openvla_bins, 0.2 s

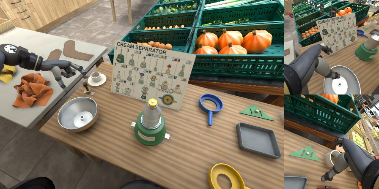R 676 32 568, -1 64 77, 54 -65 54, 96, tips 15 -23 116, 21 117 118, 4 118 119, -12 118 115, -28 115 95. L -291 -54 584, 48 77 42, -57 64 -52, 84, tips 15 3 124, 24 -97 125, 6 -96 125, -10 -40 66, -21 -40 59. Base. Head 9 50. Camera 1407, 0 -64 -77

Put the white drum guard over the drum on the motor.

162 134 136 128 142 145 255 128 128 128 128 128 128 128 128 128 128 128 128 128 128 128 128 128 128 128 128 128 224 128 128 128 128 128 128 128 128 128 128 128 128 128 128 128 128 128 128 128 128
